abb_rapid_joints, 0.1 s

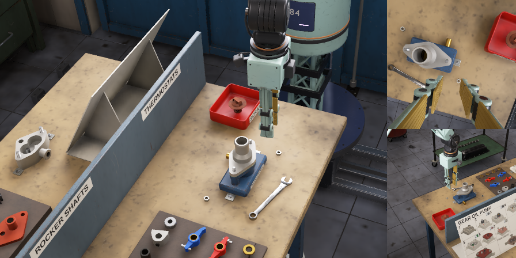R joints -12 42 102 0 36 -86, 795 157 138, 1 0 -100, -99 -15 -1, 39. Torso joints 165. Camera 1946 618 1296, -63 -38 -68, -44 89 -9
MoveAbsJ [-11.7,41.5,102.4,-0.4,35.6,-86.4], vmax, fine, tool0;
g_MoveTo 39.5;
Set_torso [164.5];

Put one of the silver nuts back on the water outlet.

MoveAbsJ [-12.9,43.7,105.8,0.0,30.4,-88.9], vmax, fine, tool0;
